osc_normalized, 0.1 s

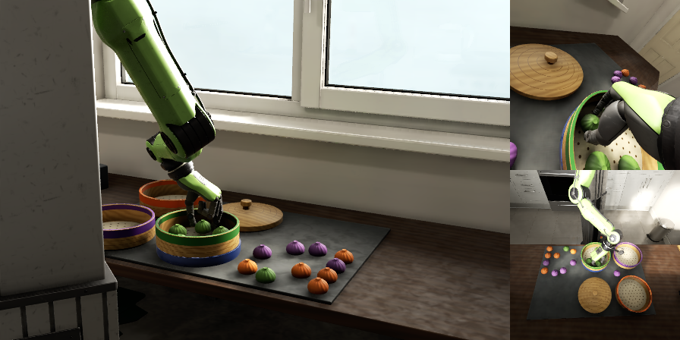R 303 -457 60, 8 5 -100, -49 -87 -8, 22, tips 15 21 125, 15 71 125, 6 44 66, -10 42 59. Camera -1253 105 668, 88 -39 -28, -41 -91 1

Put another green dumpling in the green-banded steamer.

[0.000, 0.000, 0.000, 0.000, 0.000, 0.000, 0.41, 0.000, -0.012, 0.000, 0.000, 0.013, 0.000, 0.000, -0.007, 0.025, 0.000, -0.006, 0.019]
